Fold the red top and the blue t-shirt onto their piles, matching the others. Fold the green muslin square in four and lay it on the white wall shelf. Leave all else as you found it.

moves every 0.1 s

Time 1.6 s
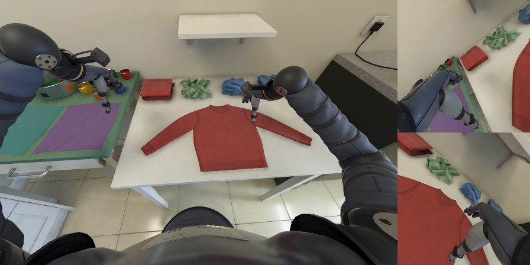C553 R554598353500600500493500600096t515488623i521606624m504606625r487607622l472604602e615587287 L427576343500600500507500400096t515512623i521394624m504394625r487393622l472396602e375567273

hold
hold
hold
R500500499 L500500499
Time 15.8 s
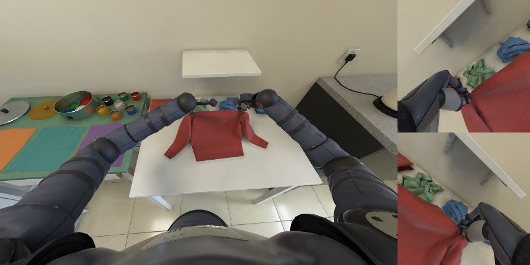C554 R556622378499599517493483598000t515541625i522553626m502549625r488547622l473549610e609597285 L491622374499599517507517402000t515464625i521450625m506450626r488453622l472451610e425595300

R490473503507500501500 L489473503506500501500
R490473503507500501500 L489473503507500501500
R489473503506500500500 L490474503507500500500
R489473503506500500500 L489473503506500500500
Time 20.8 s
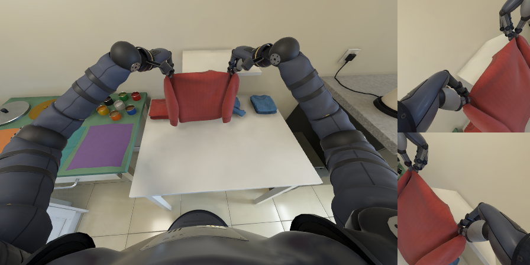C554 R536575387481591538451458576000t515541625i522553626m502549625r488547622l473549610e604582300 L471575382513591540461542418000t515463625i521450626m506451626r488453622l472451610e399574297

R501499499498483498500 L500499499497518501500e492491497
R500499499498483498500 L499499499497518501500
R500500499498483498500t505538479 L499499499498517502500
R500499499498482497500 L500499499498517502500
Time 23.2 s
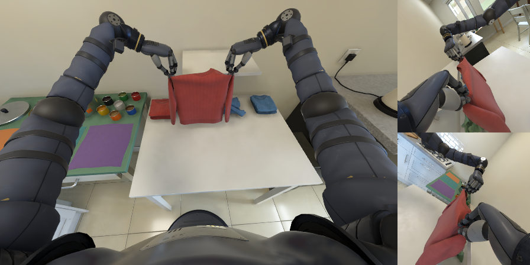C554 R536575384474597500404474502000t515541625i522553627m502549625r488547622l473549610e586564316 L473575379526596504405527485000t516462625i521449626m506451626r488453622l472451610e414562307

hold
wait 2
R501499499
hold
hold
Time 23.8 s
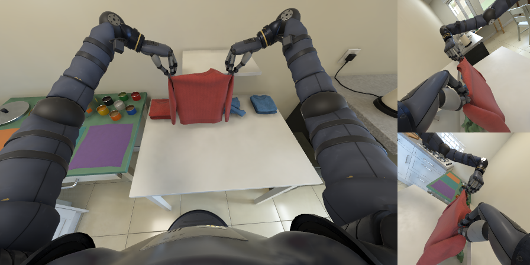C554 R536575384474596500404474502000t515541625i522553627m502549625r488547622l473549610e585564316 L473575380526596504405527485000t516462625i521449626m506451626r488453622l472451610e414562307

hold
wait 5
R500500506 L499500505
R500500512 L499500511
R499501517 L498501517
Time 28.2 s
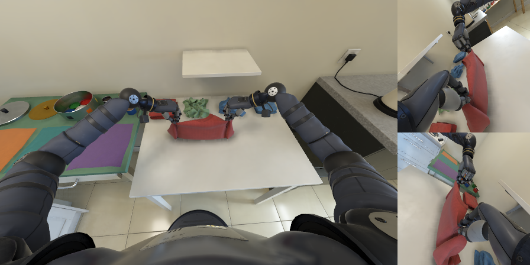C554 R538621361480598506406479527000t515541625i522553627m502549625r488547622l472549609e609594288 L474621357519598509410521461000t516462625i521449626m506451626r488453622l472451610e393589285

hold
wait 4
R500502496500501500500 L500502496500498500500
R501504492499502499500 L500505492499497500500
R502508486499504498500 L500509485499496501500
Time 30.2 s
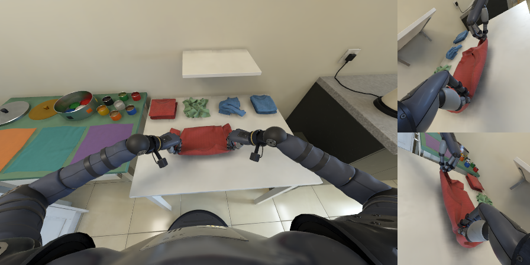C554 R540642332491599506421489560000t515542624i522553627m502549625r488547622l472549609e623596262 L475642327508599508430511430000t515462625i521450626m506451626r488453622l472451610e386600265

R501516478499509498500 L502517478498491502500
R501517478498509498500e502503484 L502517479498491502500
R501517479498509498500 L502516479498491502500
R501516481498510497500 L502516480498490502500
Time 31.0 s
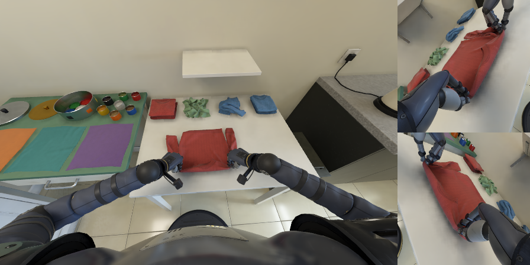C554 R541655315499600501441498580000t515542624i522553627m502549625r488547622l472549609e622603248 L476655311501600502452502412000t515462625i521450626m506451626r488453622l472451610e391611253

R500507492498505499500 L501507492498495502500
hold
R501501499
hold
hold
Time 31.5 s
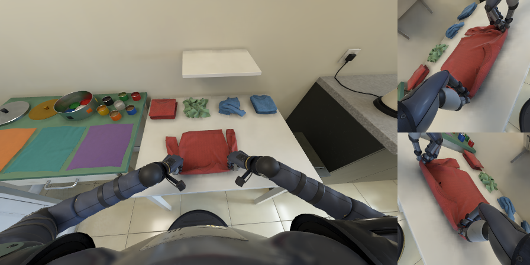C554 R541657313500600500444500583000t515542624i522553627m502549625r488547622l472549609e621604246 L477657308500600500456500410000t515462625i521450626m506451626r488453622l472451610e393613252

hold
R500503499500502500500 L500503498500498500500
R500506498500505500500 L500507497500495500500
R500508497500506500500 L500508497500494500500
R500507497500506500500 L500507497500495500500
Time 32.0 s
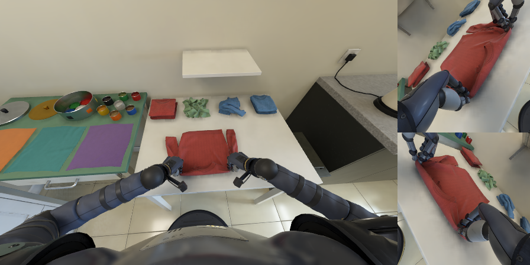C554 R541659312500600500449500586000t515542624i522553627m502549625r488547622l472549609e619606244 L477659308500600500461500408000t515462625i521450626m506451626r488453622l472451610e394615250

R501504498 L500504498500497500500
hold
hold
hold
Rt505536480i496475488m502491495l500501500 Lt505462480i497522489m499511494r500499500
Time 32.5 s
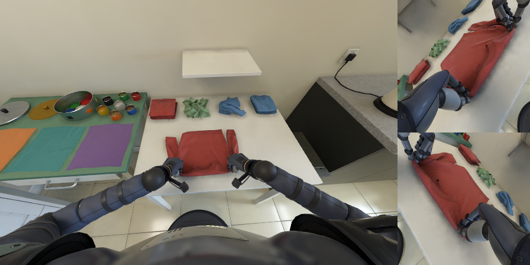C554 R542660312500600500452500588000t515542624i522553627m502549625r488547622l472549609e619607243 L477661307500600500464500407000t515462625i521450626m506451626r488453622l472451610e395616249

Rt503521489i498489495m502499497r499507500l499506500 Lt503477489i499509495m498502496r499492501l499494500
Rt501496498i499505498m501512500r500513500l498517501 Lt501500497i500492499m498488499r499482501l499484501
Rt500483500i499515500m501517501r500520500l499519501 Lt500513499i499482500m497482500r499480500l500481500
Rt500479501i499517500m501515501r501514500l501516500 Lt500517500i499482500m498484500r501486499l501483499
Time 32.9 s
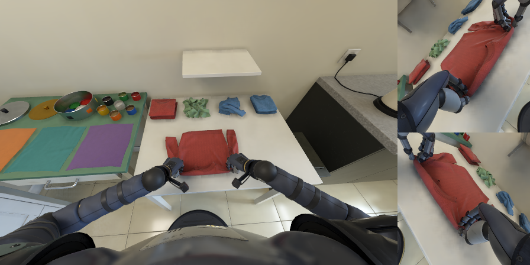C554 R542660312500600500452500588005t515538623i522558626m503559625r487559622l470563610e619607243 L477660307500600500464500407006t515463623i522443625m505441625r487438623l471437610e395616249

Rt500482501i499514499m501513500r500509499 Lt500517502i499484500m499488501r501491499
Rt500493500i499505499m501506500r500505500l501505499 Lt500507501i500494500m499495500
Rt500499500i500500499l501502499 Lt500501500i500499500m500498500
hold
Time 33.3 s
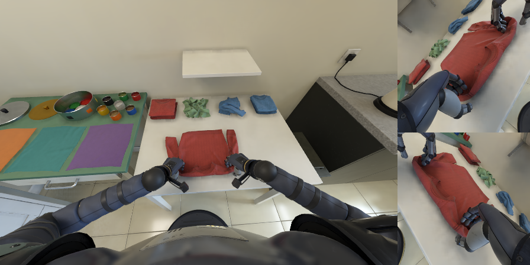C554 R542660312500600500452500588034t515522624i521571625m504570625r487569622l472572610e619607243 L477660307500600500464500407034t515478625i521428625m504430625r488430622l472428609e395616249

Rt500501500r500501500
Li500501500
Rt500501500
hold
R500498500t500495500i500505500m500505500r500505500l500506500 L500498500t500505500i500495500m500495500r500495500l500494500
R500491500 L499491500
R501483500 L499483500
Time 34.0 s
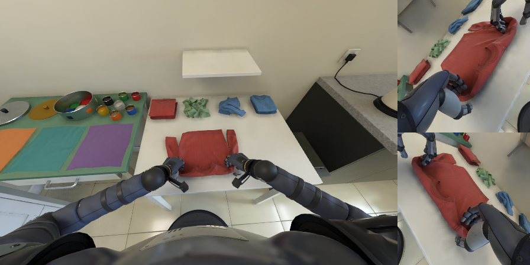C554 R542659312500600500452500588039t515520624i521574625m504574625r487574622l473576609e619607243 L477659307500600500464500407038t515480624i521427625m504426625r488426622l472424609e394615249

R502475500r500502500l500501500 L498475500
R504471500 L496471500
R506471502 L493471501
R510474504 L490473502
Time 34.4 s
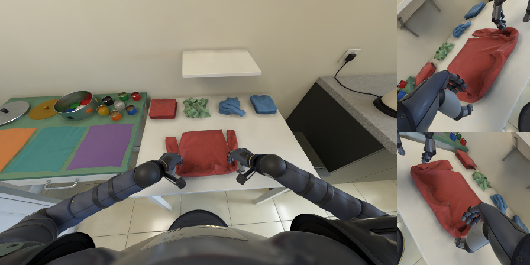C554 R543648312500600500452500588042t515518624i521575625m504575625r487576622l473578609e622602246 L475647307500600500464500407042t515481624i521425625m504425625r488424622l472422609e393613252

R515475507 L485476505
R519477510 L479477508
R523479513 L474479510
R525482515 L473482511e477474499
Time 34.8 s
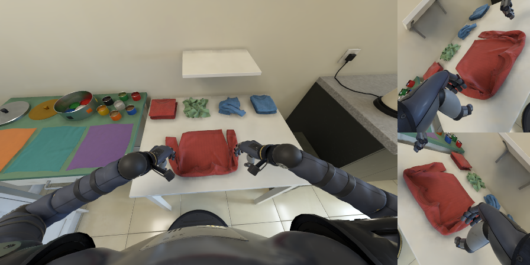C554 R550639315500600500452500587042t515518624i521575625m504575625r487576622l473578609e629591248 L468638310500600500464500407042t515481624i521425625m504425625r488424622l472422609e386606253

R523487514 L476487510e480477497
R517492510 L482492507e486484497
R509496505 L491496504e493492498
hold
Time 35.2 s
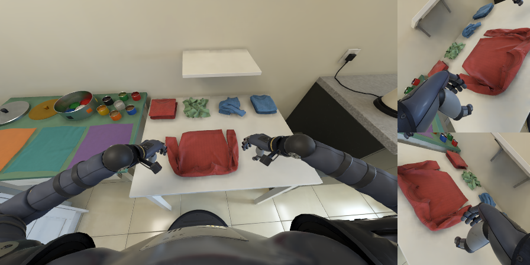C554 R559633320500600500452500588042t515518624i521575625m504575625r487576622l473578609e634582249 L459633313500600500464500407042t515481624i521425625m504425625r488424622l472422609e380599252

hold
hold
hold
R497501503500499500500t500498500i500502500m500502500r500502500l500502500 L504500499499499500500t500502500i500498500m500498500r500498500l501498500
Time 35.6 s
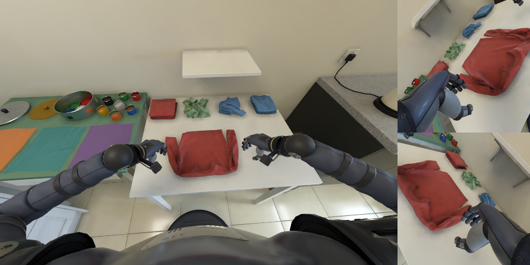C554 R558634320500600500451500587042t515518624i521575625m504575625r487576622l473578609e633582249 L459634313500600500464500407042t515481624i521425625m504425625r488424622l472422609e380599252

R493501508500497500500t500490500i500510500m500510500r500510500l500511500 L509500499498498500500t500510500i500490500m500490500r500490500l501490500
R488501514500494500500t500481500i500518500m500518500r500516500l500514499 L515500500497496501500t500518500i500482500m500482500r500484500l500483498
R484502519500492500500t500475500i500524500m500522500r500522501l500518496 L519501501496495501500t500525500i500476500m500477500r500478501l500480495
R481503522500491500500t500478499i500521499m500522500r500522500l500514495 L523501501495495501500t500522499i500478499m500478500r500478500l499484493
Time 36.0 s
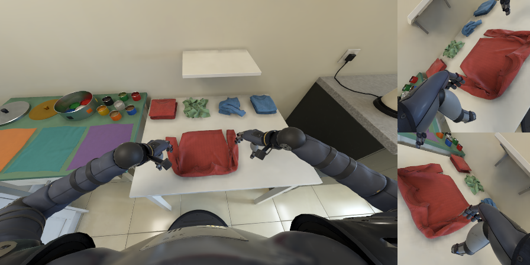C554 R553634327500600500443500582085t515496625i521598626m504596626r487596623l472595607e629590254 L466634313499600495470495405085t515503625i521403626m504404626r487404623l472402606e386604258

R479503522501491500500l500512495 L524501500494495501500
R479504521501490500500l500507496 L524502499494494502500t500506499
R479505521500490500500r500502499 L523502500494494502500
R479506520500490500500 L523502500494494502500
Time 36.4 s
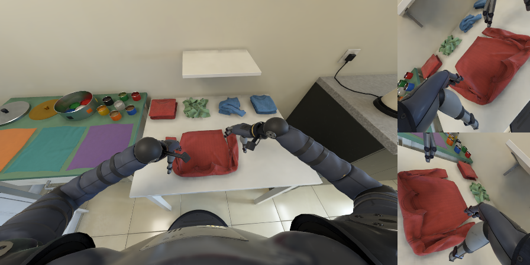C554 R544636336500600500432500573096t515488623i521606624m504606626r487606622l473602603e620599265 L476635313498599486478485403096t515512623i521396625m504394625r487394622l472399604e399611267

R479507520500491500500 L523502501495494501500
R479508519500491500500 L523503501495494501500
R479507519501490500500 L523503501494495501500
R479508518501490501500 L523503501494495501500
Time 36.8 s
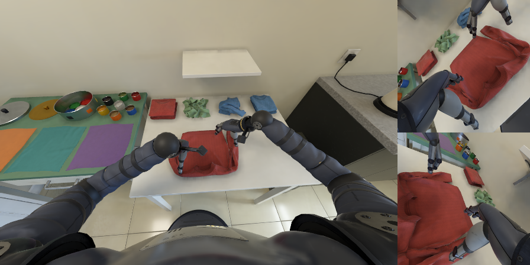C554 R535640345501600500422500562096t515488623i521606624m504606626r487607621l473602603e611603275 L486636313498597477487477404096t515512623i521396625m504394625r487394622l472399604e412615274

R480509517500491501500 L522503502495495501500
R480509516500491500500 L523504503496495501500
R479509516501490500500 L524506502496495501500e525501512
R479510516501490500500 L525508502495495500500e521497514
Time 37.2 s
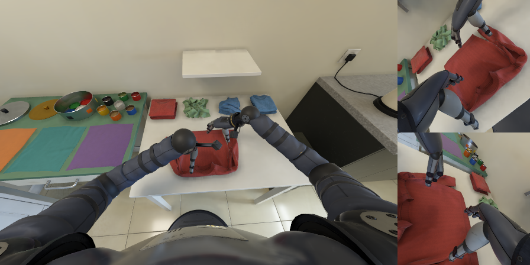C554 R526644352500600500414500550096t515488623i521606624m504606626r487607621l473602603e602606283 L496638314498595470495470405096t515512623i521396625m504394625r487394622l472399604e424617279

R479510516500491500500 L525509502495496500500e518494515
R477510516500491500500 L525510503496496500500e517493514
R476511515500491500500 L523512502496496500500e515492513
R474513515501491500500 L520513502496495499500e512492512
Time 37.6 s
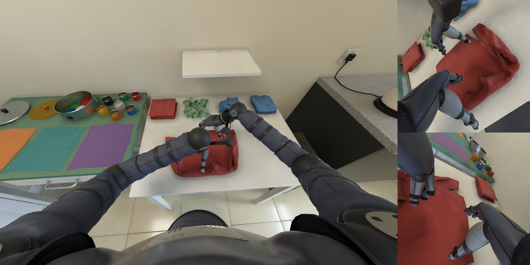C554 R516649359500600499408501538096t515488623i521606624m504606626r487607621l473602603e591607291 L506643314500593463500463407096t515512623i521396625m504394625r487394622l472399604e432614285

R474514515501492501500 L518514502496495499500e510493511
R477517512500492500500 L514515502496496500500e508493510
R483518509500492500500 L509516501496496500500e504493507
R490520506501494500500 L506517500e502498502
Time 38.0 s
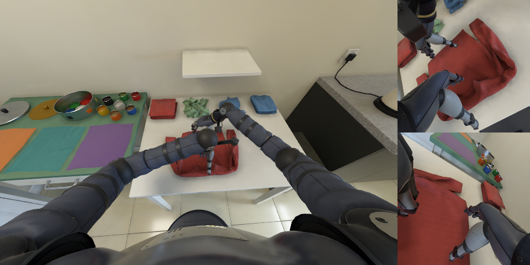C554 R507656363500600499404500527096t515488623i521606624m504606626r487607621l473602603e580607297 L512649315503591458506458410096t515512623i521396625m504394625r487394622l472399604e435611289

R496521502501496500500 L503518499
R500518500 L502515498
R500513499 L501511498
L500506499
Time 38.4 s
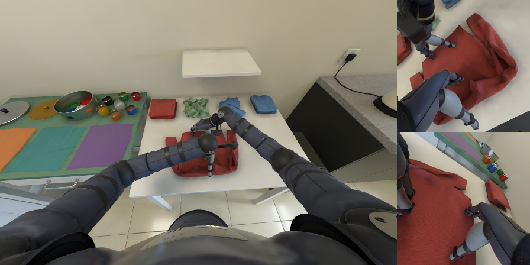C554 R506663364500600500403500524096t515488623i521606624m504606625r487607621l473602603e576608297 L513655314503591458506458410096t515512623i521396625m504394625r487394622l472399604e436612288

R500502500
hold
hold
R500501501 L500500498
R500501503 L500500495
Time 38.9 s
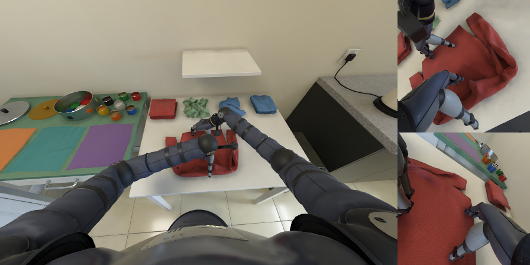C554 R506663364500600500403500524096t515488623i521606624m504606625r487607621l473602603e576608297 L512655314503591458506458409096t515512623i521396625m504394625r487394622l472399604e436612288

R500501505 L500500490
R500501506 L501501487
R500501507 L501501485
R500501507 L501500484
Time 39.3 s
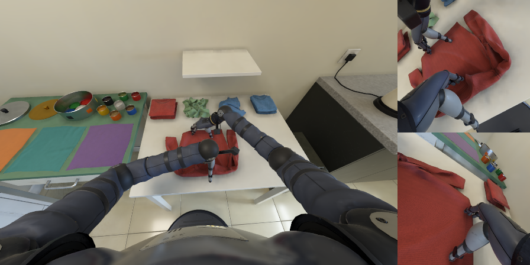C554 R506663367500600500403500524096t515488623i521606624m505607625r487607621l473602603e574607299 L513656308503591458506458409096t515512623i521396625m504394625r487394622l472399604e435614286

R500501507m499500500 L501500483
R500501508 L501500483
R500501508 L501500483
R499501508 L501500484
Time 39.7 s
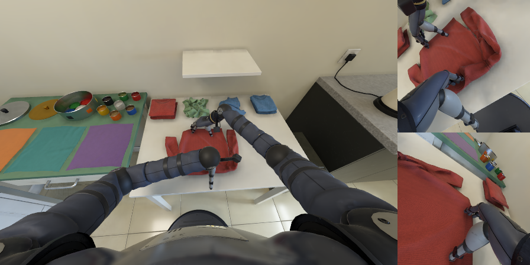C554 R506663370500600500403500524096t515488623i521606624m504607625r487607621l473602603e572606300 L513655301503591458506458409096t515512623i521396625m504394625r487394622l472399604e435616283

R499501508 L501500484e500502497
R500501508 L501500484
R500501508 L501500484
R499501507 L502499483
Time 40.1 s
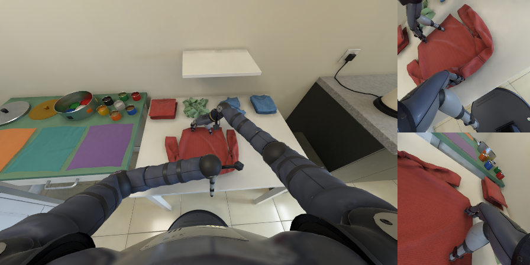C554 R506663373500600500403500524096t515488623i521606624m504607625r487607621l473602603e569605302 L514656295503591458506458409096t515512623i521396625m504394625r487394622l472399604e435618281

R499501507m499499500 L502499484
R500501507 L501499486
R500501506 L501500490
R500501504 L501500493
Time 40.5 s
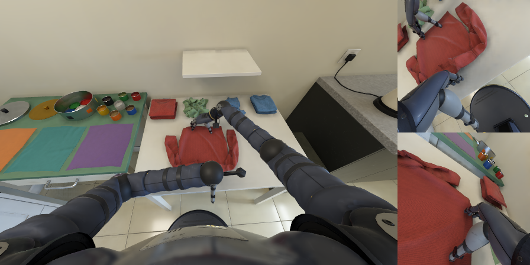C554 R505663376500600500403500524096t515488623i521605624m504606625r487607621l473602603e566603304 L514655288503591458506458409096t515512623i521396625m504394625r487394622l472399604e436619279

Rm499500501 L500500496
hold
hold
Rm499500500
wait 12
R500499501t500505501i500499500m499498500r500498500l499498501 L500497500t500496501i500502501m500501500r500501500l500502501
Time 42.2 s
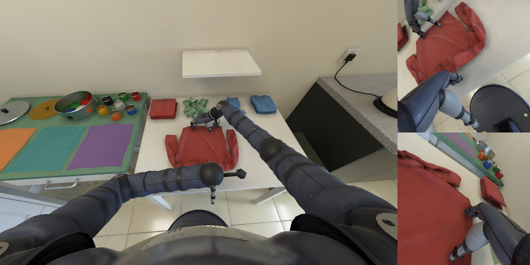C554 R505663376500600500403500524096t515488623i521605624m504606625r487607621l473602603e566603304 L514655288503591458506458409096t515512623i521396625m504394625r487394622l472399604e436620279

R500496500t500514501i500490501m500490500r500489500l500491504 L500493500500501500500t500488502i500510501m500510500r500509500l500510504
R500491500t500515501i500487501m500488500r500488500l500489505 L499489501501502500500t500486501i500512500m500512500r500511500l500511505e499491512
R501488500t500513500i500486500m501488500r500488500l500488503 L498485501502503500500t500488501i500511500m500512500r500511500l500512503e497485519
R501486500500499500500t500512500i500488500m500488500r500488500l499487501 L497484502502503500500i500509499m500512500r500511500l500510500e496482521
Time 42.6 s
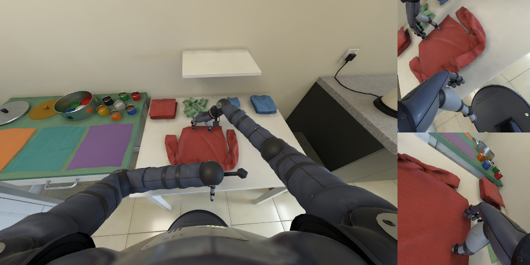C554 R506660376500600500403500524075t515503624i521592625m504595625r487594621l473589609e567602304 L514651288502591460504460409078t515500626i521408625m504405625r488404622l473412610e435616283

R502486500t500513500i500488500m500488500r500488500 L496484502501503500500i500512500m500512500r500511500l500505500e495482520
R502487500t500507500i500488500m500488500r500488500l500496500 L494486503501503500500t500499498i500512500m500512500r500511500l500503499e494483517
R503490500500499500500t500505500i500495500m500489500r500494500l500499500 L493488503502503500500t500493499i500505500m500505500r500510500l500501500e493485513
R503492499t500503500i500495500m500495500r500495500l500499500 L492491504502505500500t500491500i500504500m500505500r500505500e491486511
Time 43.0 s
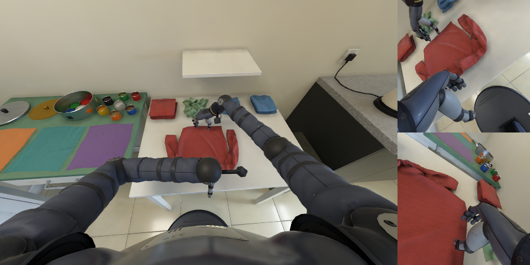C554 R507655376500600500403500523051t515514624i521579625m504580625r487581622l473580609e569601305 L511645289500593462500462407060t515494625i521421625m504419625r488418622l473419609e433609290

R504493499500499500500m500496500r500496500 L492494506503508499500t500490500m500503500r500504500e487486510
R507494499500498500500t500504500i500497500 L488496509503511499500i500506500m500504500e481486508
R510495499500498500500t501518497i500490499m500494499 L484497512504513499500t500499500i500501500m500502500e475486505
R513495498499498500500t500505500i500497500m500499500 L480497516504514498500t500495499i500503499m500502499
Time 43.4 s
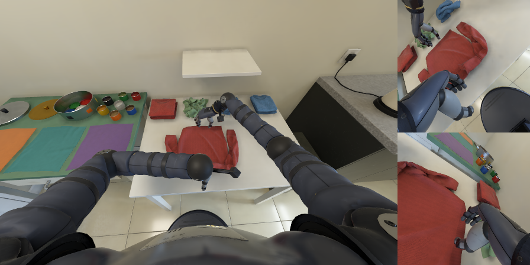C554 R510652375500600500402500521040t515520624i521574625m504576625r487577622l472578609e572600305 L506643293496594467485467407047t515485625i521425625m504422625r488421622l473419609e425603294

R515496497499498500500t500497500i500502500 L477497519504514498500t500499500i500498500m500500499
R518496497500498500500 L474498522504513498500m500499500
R520497497500497500500 L473498524504514498500t500501500e462486491
R521496497 L471498527504514498500e462485488
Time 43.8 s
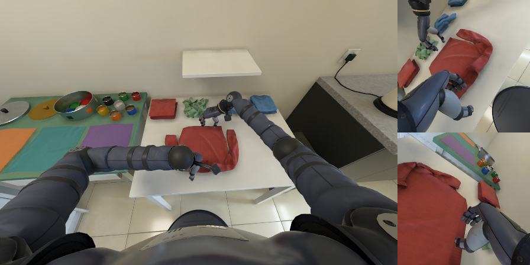C554 R516651374500600500402500518042t515519624i521576625m504576625r487577622l472578609e578600304 L497642301493596473468472410047t515484625i521423625m504422625r488422622l473419609e409596292

R521496497500498500500 L470498528504514498500
R522497496500498500500 L470498528504513498500
R522498496500498500500 L472499528504513498500
R521499497500498500500 L474499527504514498500
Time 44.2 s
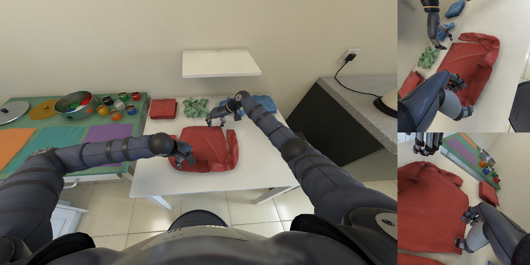C554 R525649373500600500401500515044t515518624i521576625m504576625r487577622l472578609e584600301 L484641313491598480449478417047t515484624i521423625m504422625r488422622l473419609e395589287

R520498497499498500500 L476499527504514498500
R518499497499497500500 L479500525504514498500
R516499497 L482500523504513498500
R514500497500498500500 L485500522503512498500
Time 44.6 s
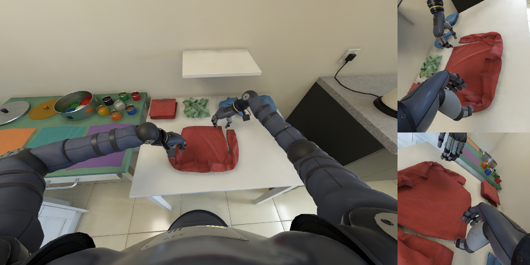C554 R534649371500600500401500511044t515517624i521576625m504576625r487577622l472578609e588599300 L474641326490599489430485430047t515484624i521423625m504422625r488422622l473419609e388583283

R514500497500497500500 L487501522502512498500
R514501497500497500500 L488503523502511498500
R513502497500498500500 L488505523501511498500
R513503497500498500500 L488506524501511497500e501494504
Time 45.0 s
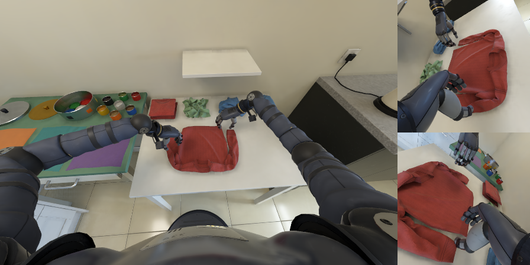C554 R539649370500600500400500508044t515517624i521576625m504576625r487577622l472578609e591599298 L469642335491599493420489441047t515484624i521423625m504422625r488422622l473419609e386580283

R513503497500497500500 L489506524502510497500
R513504496500497500500 L490507524502510498500
R512504496500498500500 L490508522501511498500
R511504497500498500500 L491509521501511498500
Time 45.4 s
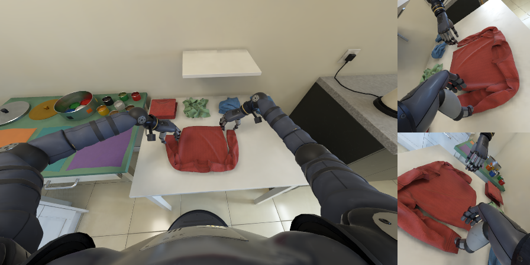C554 R546651369500600500400500504044t515517624i521576625m504576625r487577622l472578609e593599297 L464645346495600496411493456047t515484624i521423625m504422625r488422622l473419609e388580285

R510505498500498500500 L492510520502511498500
R509505498500497500500 L492511518502511498500
R508505498500497500500 L493510515501511498500
R506505498500498500500 L495510512501511498500
